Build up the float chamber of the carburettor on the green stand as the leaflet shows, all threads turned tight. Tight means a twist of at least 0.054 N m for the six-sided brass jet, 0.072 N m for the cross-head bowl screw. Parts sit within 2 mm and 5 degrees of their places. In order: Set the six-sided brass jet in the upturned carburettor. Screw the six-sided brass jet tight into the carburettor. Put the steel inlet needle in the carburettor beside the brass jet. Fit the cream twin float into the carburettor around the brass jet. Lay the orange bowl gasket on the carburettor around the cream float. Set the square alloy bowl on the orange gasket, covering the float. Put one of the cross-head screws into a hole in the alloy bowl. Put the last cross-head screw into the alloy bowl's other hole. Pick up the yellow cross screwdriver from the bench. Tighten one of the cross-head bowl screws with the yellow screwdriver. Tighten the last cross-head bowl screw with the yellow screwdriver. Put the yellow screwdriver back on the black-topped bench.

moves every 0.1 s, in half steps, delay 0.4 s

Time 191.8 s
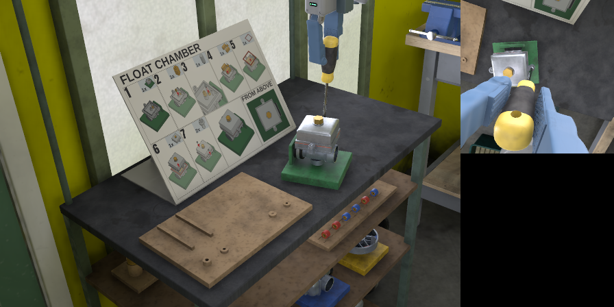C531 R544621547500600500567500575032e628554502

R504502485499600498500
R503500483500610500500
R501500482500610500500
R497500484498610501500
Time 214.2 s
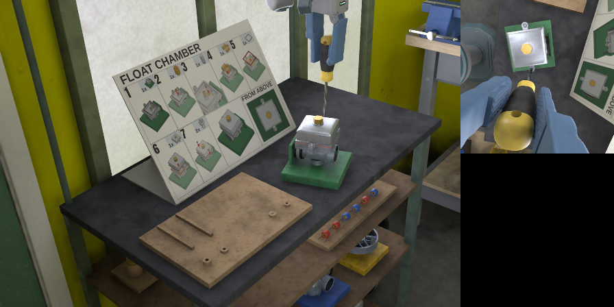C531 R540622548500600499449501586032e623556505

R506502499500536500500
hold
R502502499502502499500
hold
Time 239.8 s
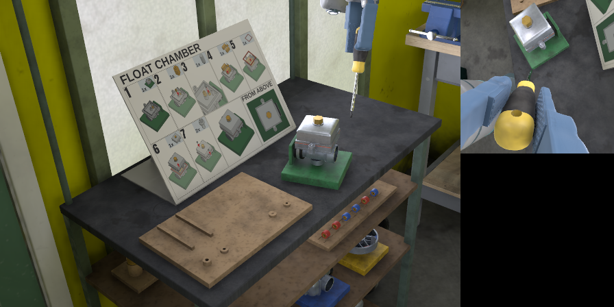C531 R564630570484587454459536583032e630561526

R547574547482488567500
R540570541485492566500
R527560527490496552500
R517546514494498536500
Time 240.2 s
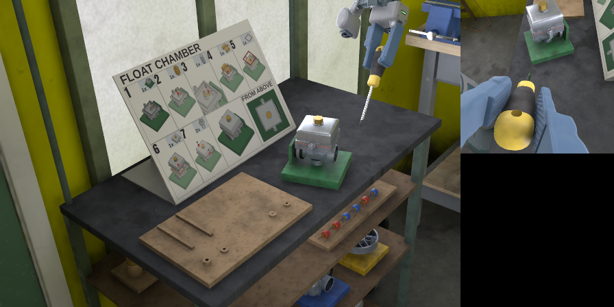C531 R576646583462565434432529567032e634571547

R506524504498500516500
R502506499500500504500
hold
hold
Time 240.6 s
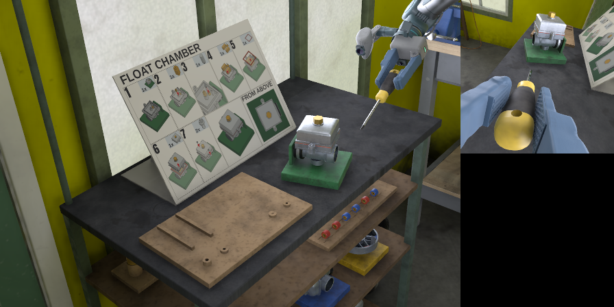C531 R583661591444537426421503562032e639585563

R501498497
hold
R500498496
hold
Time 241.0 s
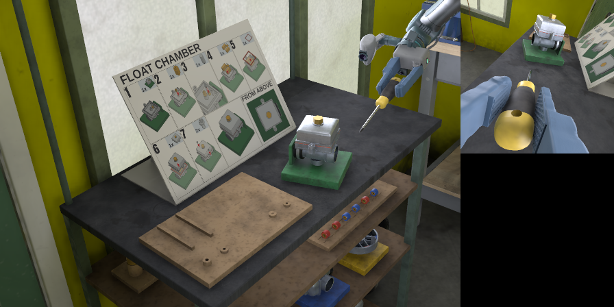C531 R584663592442534426421500562032e639586564

hold
R500496496
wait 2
R499510498
R499522498
R499524498
R501520497
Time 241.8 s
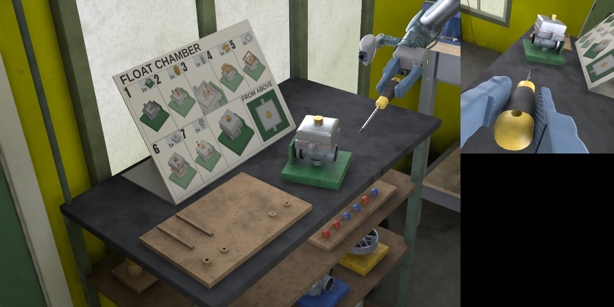C531 R584663591442534426421500562032e639586564

R501524497
R501528497
R501530497
R501530497
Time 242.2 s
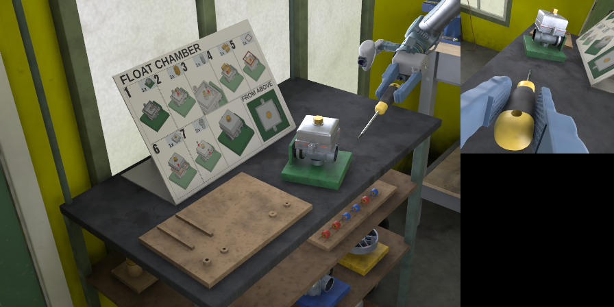C531 R583668591442534426421500562032e638589566

R501522497
R501516497502500499500
R501512497
R499506498
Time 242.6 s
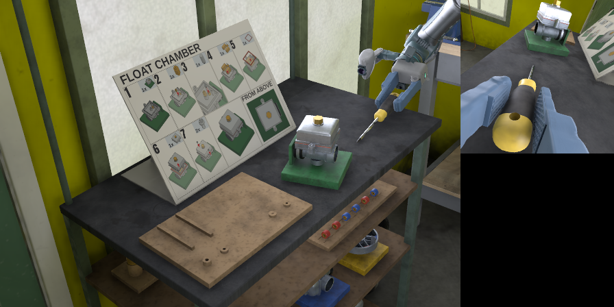C531 R583675591442533425421500561032e638592568

hold
hold
R499500498502500499516
hold
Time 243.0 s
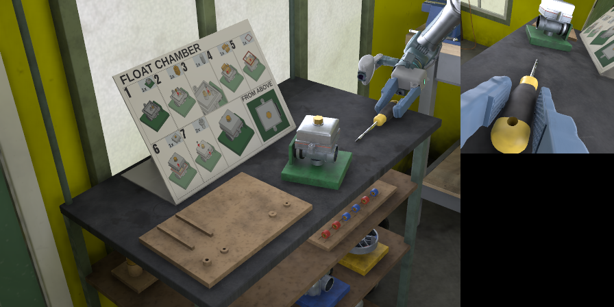C531 R584678591442533425421501561032e638594570

hold
hold
hold
hold
R499494498
